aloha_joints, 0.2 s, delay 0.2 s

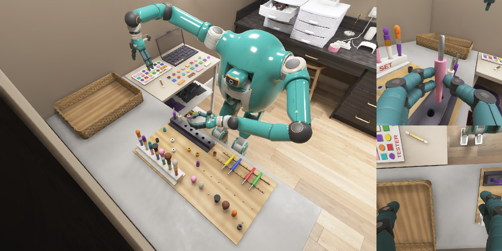R joints 106 100 -78 94 108 -101 -71, 416 -461 314, 0 0 -100, 0 100 0, 126, tips 0 -75 146, 12 74 147, -12 74 147. L joints 77 51 -93 118 -46 -26 -147, 437 -73 130, 42 -89 -19, -89 -45 10, 9, tips 0 14 144, 12 -14 147, -12 -12 146. Torso joints 466. Base. Camera 982 425 955, -47 -45 -76, -67 74 -2
[1.345, 0.890, -1.624, 2.060, -0.802, -0.460, -2.570, 0.07, 0.000, 0.014, 0.144, 0.012, -0.014, 0.147, -0.012, -0.012, 0.146, 1.848, 1.746, -1.359, 1.647, 1.888, -1.761, -1.232, 1.00, 0.000, -0.075, 0.146, 0.012, 0.074, 0.147, -0.012, 0.074, 0.147, 0.466, 0.000, 0.000, 0.000]

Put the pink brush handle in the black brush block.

[1.302, 0.752, -1.638, 1.977, -0.872, -0.577, -2.653, 0.00, 0.000, -0.005, 0.135, 0.012, 0.004, 0.140, -0.012, 0.003, 0.139, 1.847, 1.747, -1.360, 1.647, 1.889, -1.760, -1.232, 1.00, 0.000, -0.075, 0.146, 0.012, 0.074, 0.147, -0.012, 0.074, 0.147, 0.466, 0.000, 0.000, 0.000]
